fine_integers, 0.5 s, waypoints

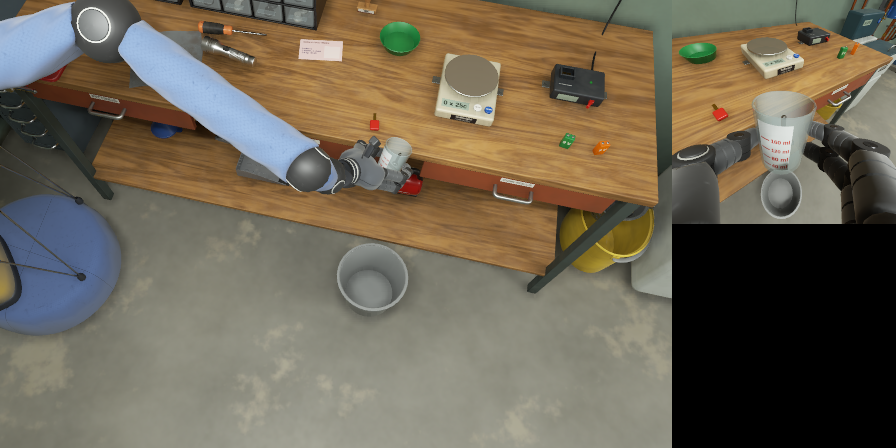R 1045 -725 953, 77 12 -63, 16 -99 1, 55, tips 0 -41 176, 15 36 178, -15 35 178. Camera 555 -1221 2062, 24 35 -91, 85 -53 2
104467,-72526,95325,-27759,-2362,-13222,5453,0,-4116,17631,1517,3646,17802,-1517,3528,17787

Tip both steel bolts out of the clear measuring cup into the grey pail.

105671,-78148,84929,-28741,-1431,-15392,3962,0,-2813,17370,1517,2616,17626,-1517,2629,17618
